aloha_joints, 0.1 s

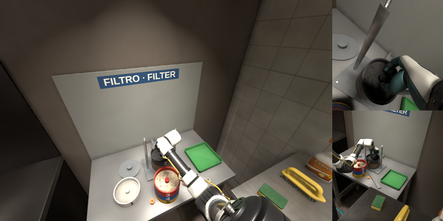R joints 14 24 91 17 -69 11, 518 -394 132, 0 0 -100, 98 -18 0, 36, tips 15 21 124, 24 72 125, 6 72 125, -10 40 66, -22 39 60. Torso joints 444. Base. Camera 62 -61 790, 66 -54 -52, -63 -78 0
[0.251, 0.416, 1.582, 0.299, -1.196, 0.188, 0.37, 0.015, 0.021, 0.124, 0.024, 0.072, 0.125, 0.006, 0.072, 0.125, -0.010, 0.040, 0.066, -0.022, 0.039, 0.060, 0.444, 0.000, 0.000, 0.000]

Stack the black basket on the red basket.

[0.241, 0.399, 1.539, 0.286, -1.144, 0.176, 0.29, 0.015, 0.027, 0.124, 0.024, 0.067, 0.125, 0.007, 0.066, 0.125, -0.010, 0.040, 0.066, -0.021, 0.039, 0.059, 0.444, 0.000, 0.000, 0.000]
